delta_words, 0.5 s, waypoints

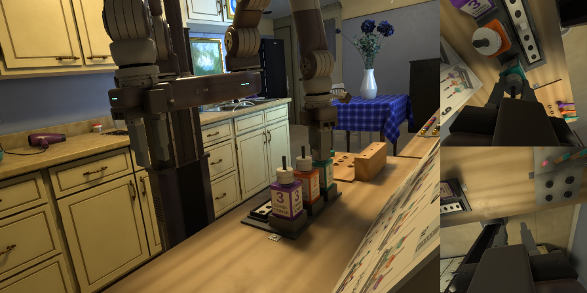R -133 118 485, 0 100 1, -68 1 -74, 30. L 240 216 727, 1 100 1, -19 -1 98, 35. Base. Camera 347, -3 23 97, 99 11 0

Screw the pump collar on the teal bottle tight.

R away 1 tipaway 0 L right 0 tipaway 0 open 10 B501500500
